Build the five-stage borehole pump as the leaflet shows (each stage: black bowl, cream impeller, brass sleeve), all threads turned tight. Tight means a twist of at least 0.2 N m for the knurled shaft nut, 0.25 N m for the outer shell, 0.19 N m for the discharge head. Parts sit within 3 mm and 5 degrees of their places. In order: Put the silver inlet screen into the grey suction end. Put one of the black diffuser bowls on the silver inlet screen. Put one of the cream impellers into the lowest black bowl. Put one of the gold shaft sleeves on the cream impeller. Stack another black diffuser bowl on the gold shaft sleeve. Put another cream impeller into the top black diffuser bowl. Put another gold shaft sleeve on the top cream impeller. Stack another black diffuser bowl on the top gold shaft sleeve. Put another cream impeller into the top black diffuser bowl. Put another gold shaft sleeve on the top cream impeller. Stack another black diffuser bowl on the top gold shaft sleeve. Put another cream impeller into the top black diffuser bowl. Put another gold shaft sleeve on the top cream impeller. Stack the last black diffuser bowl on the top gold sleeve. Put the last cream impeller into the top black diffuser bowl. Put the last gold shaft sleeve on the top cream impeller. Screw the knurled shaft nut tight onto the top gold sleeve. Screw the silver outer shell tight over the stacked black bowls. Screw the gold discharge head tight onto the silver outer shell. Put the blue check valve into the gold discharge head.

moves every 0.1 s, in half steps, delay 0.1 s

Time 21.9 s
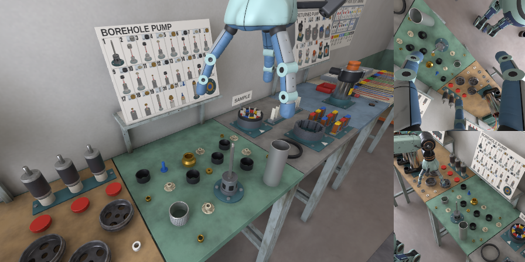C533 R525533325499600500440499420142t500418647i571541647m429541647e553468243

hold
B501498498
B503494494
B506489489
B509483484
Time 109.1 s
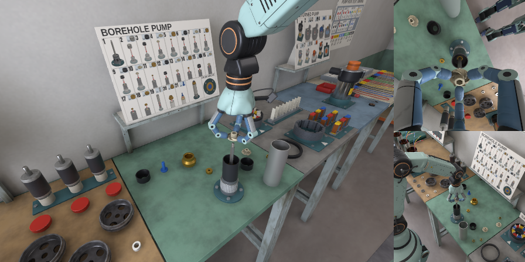C533 R527583359501600500456501410033t500475632i521512632m479512632e564470299

R500532500
R500528500
R500528500
R500540500
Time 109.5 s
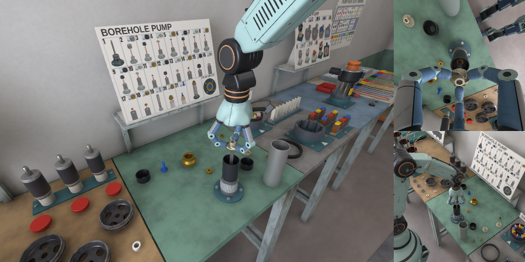C533 R527589359501600500456501410033t500475632i521512632m479512632e562471301

R498548500
R498544500
R500534500
R500520500
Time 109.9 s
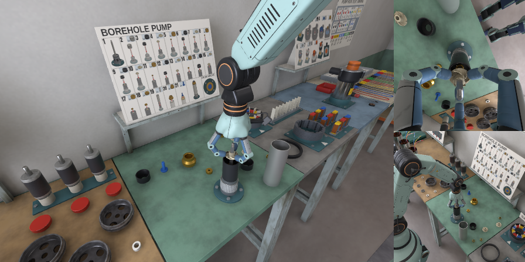C533 R527599359501600500456501410033t500475632i522512632m479512632e559474306

Rt500505497i494495497m504497498
hold
hold
hold
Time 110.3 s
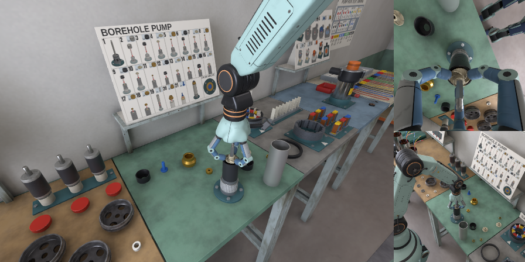C533 R527601358501600500456501410033t500475632i522512632m479512632e558475308

R500498500t500502499i497498498m502499499
R500494500t500500501i499500500m500501500
R500480500t500498500i502501500m498501500
R500462500t500495500i504502500m496502500
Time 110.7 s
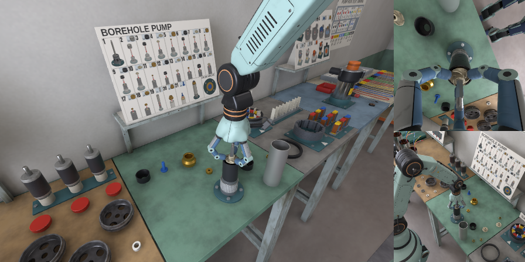C533 R527601359501600500456501410033t500475632i522512632m479511632e559475307

R500440500m496502500
R504428502500502500500i503502501m497502501
R518426516500508500500m498502501
R537438533500516500500
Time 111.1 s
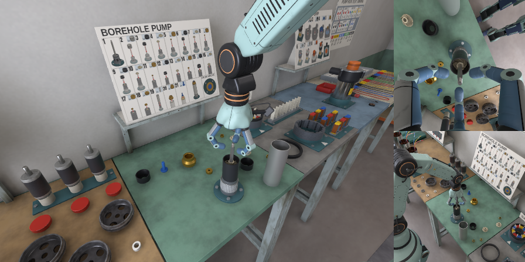C533 R527588359500600501455501411042t500471632i525514632m475513632e563471301

R557464551500528500500i500501500
R571492563498540500500
R575512567498546500500
R575522569500550498500
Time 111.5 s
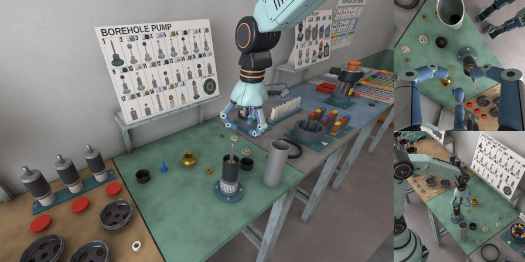C533 R539580369500600500438500422043t500470632i526515633m474515632e567470301

R573532565502552498500
R571544563502556498500
R567554561502556500500
R561560555502556500500
